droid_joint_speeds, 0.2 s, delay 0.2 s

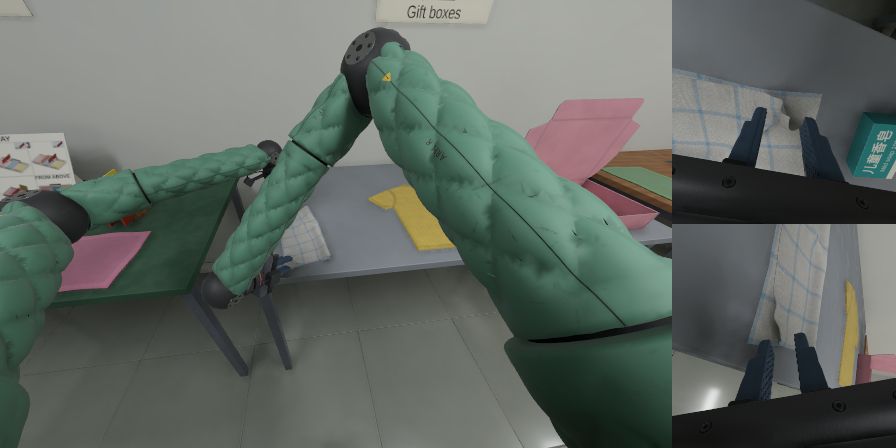R joints 114 -12 -130 115 71 -98 70, 608 107 35, 71 -51 -48, 41 -26 88, 22. L joints 85 36 -87 90 85 -89 154, 865 152 63, 0 -1 -100, 98 17 0, 35. Torso joints 577. Base. Camera 150 -2 548, 78 -6 -63, -8 -100 0

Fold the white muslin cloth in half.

[-0.01, 0.00, 0.00, 0.00, 0.00, -0.01, 0.00, 0.80, 0.00, 0.00, 0.00, 0.00, 0.00, 0.00, 0.00, 0.68, 0.000, 0.000, 0.000, 0.00]
